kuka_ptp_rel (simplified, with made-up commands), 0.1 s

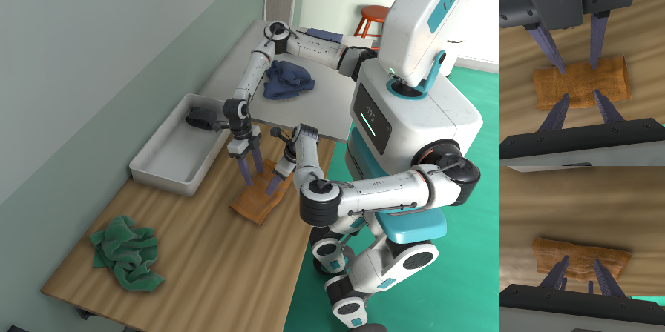R joints 99 37 -116 97 -66 68 90, 417 -144 839, -23 19 -96, -65 -76 0, 62. L joints 88 4 -103 109 -113 72 -111, 359 -93 839, 22 -19 -96, -65 -76 0, 62. Torso joints 339. Base. Camera 623 746 1788, -15 -70 -70, -98 18 3

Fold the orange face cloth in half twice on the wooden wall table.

R: PTP_REL {A1 -0.69, A2 0.02, A3 -0.35, A4 0.03, A5 -0.58, A6 -0.76, A7 -0.03}
L: PTP_REL {A1 -0.66, A2 -0.14, A3 -0.76, A4 -0.15, A5 -0.98, A6 -0.46, A7 0.39}
